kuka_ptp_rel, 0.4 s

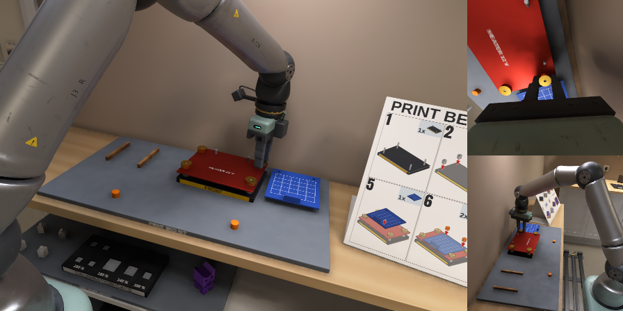R joints 36 30 7 90 -4 60 -103, 511 -287 913, 0 0 -100, 96 -26 0, 24. Torso joints 423. Camera -142 -354 1261, 87 18 -46, 25 -96 9

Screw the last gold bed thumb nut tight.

PTP_REL {A1 -7.17, A2 -0.14, A3 -10.04, A4 0.16, A5 5.87, A6 -0.13, A7 43.08}
GRIP(12.2)
